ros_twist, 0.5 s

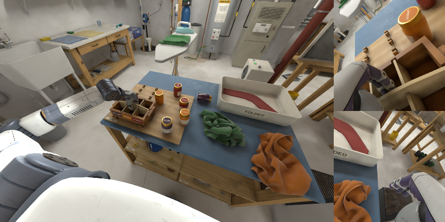R 459 -397 242, 0 0 -100, 88 -48 0, 96, tips 15 -12 123, 21 106 124, 4 106 125, -13 107 122, -28 104 102. L 497 389 66, 1 1 -100, -100 -7 -2, 23, tips 15 -27 125, 24 -64 125, 7 -66 125, -10 -42 58, -22 -41 52. Camera 124 29 543, 63 24 -74, 36 -93 0

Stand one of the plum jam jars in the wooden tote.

right_twist: {linear: {x: 0.000, y: 0.000, z: 0.000}, angular: {x: 0.00, y: 0.00, z: 0.00}}
right_gripper: {position: 0.096}
right_thumb: {thumb_x: 0.000, thumb_y: 0.000, thumb_z: 0.000}
right_index: {index_x: 0.000, index_y: 0.000, index_z: 0.000}
right_middle: {middle_x: 0.000, middle_y: 0.000, middle_z: 0.000}
right_ring: {ring_x: 0.000, ring_y: 0.000, ring_z: 0.000}
right_little: {little_x: 0.000, little_y: 0.000, little_z: 0.000}
left_twist: {linear: {x: 0.000, y: 0.000, z: 0.000}, angular: {x: 0.00, y: 0.00, z: 0.00}}
left_gripper: {position: 0.063}
left_thumb: {thumb_x: 0.000, thumb_y: 0.011, thumb_z: 0.000}
left_index: {index_x: 0.000, index_y: -0.021, index_z: -0.001}
left_middle: {middle_x: 0.000, middle_y: -0.018, middle_z: 0.000}
left_ring: {ring_x: 0.000, ring_y: -0.003, ring_z: 0.007}
left_little: {little_x: 0.003, little_y: 0.004, little_z: 0.013}
